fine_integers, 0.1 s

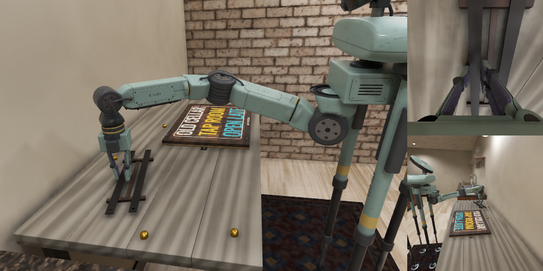R 859 170 24, 0 0 -100, -97 -26 0, 21. Base. Camera 451 808 479, 19 -89 -42, -98 -19 -4
85863,17026,2393,-24866,19136,42,2134,0,0,0

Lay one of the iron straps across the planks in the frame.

85851,16927,3893,-24906,19083,40,1130,21,-21,-1
